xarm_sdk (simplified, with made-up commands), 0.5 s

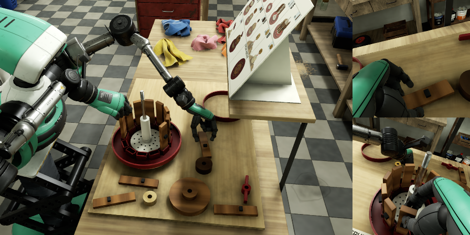R 384 -5 185, 2 42 -91, 100 -4 1, 7, tips 15 35 124, 23 58 126, 6 58 125, -10 43 56, -22 42 51. L 671 38 39, 7 -40 -91, -98 -19 1, 24, tips 15 -19 124, 15 -75 126, 7 -43 74, -10 -40 66, -21 -39 60. Base. Camera 652 -749 826, -8 75 -66, 99 10 -1
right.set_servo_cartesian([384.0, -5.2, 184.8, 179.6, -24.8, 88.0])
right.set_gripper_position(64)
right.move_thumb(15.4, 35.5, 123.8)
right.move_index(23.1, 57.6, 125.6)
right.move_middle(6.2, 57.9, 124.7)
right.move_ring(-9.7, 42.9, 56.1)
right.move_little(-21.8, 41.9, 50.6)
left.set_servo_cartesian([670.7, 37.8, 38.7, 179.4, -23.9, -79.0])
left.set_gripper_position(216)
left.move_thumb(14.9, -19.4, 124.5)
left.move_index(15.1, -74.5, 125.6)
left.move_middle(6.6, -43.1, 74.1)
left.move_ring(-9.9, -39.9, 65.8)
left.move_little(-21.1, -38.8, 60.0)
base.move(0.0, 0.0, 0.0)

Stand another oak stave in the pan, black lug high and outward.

right.set_servo_cartesian([383.9, -6.0, 171.4, 179.3, -25.3, 87.6])
right.set_gripper_position(0)
right.move_thumb(15.4, 48.7, 119.1)
right.move_index(22.3, 51.2, 123.0)
right.move_middle(5.3, 51.7, 122.0)
right.move_ring(-9.9, 42.3, 55.8)
right.move_little(-21.4, 41.9, 50.5)
left.set_servo_cartesian([670.4, 37.5, 32.4, 179.3, -23.9, -79.0])
left.set_gripper_position(219)
left.move_thumb(14.8, -19.5, 124.5)
left.move_index(15.0, -75.0, 125.5)
left.move_middle(5.8, -43.5, 73.4)
left.move_ring(-10.0, -40.0, 65.3)
left.move_little(-20.9, -38.7, 59.9)
